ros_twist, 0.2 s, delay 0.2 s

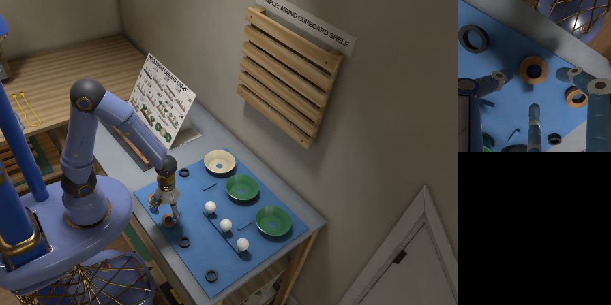R 306 -149 80, 0 0 -100, -2 100 0, 66, tips 0 -41 146, 36 20 146, -36 20 146. Base. Camera -52 -881 1200, 46 54 -70, 81 -58 8

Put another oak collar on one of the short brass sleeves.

twist: {linear: {x: 0.004, y: 0.000, z: -0.001}, angular: {x: 0.00, y: 0.00, z: 0.00}}
gripper: {position: 0.067}
thumb: {thumb_x: 0.000, thumb_y: 0.000, thumb_z: 0.000}
index: {index_x: 0.000, index_y: 0.000, index_z: 0.000}
middle: {middle_x: 0.000, middle_y: 0.000, middle_z: 0.000}
cmd_vel: {linear: {x: 0.000, y: 0.000}, angular: {z: 0.00}}
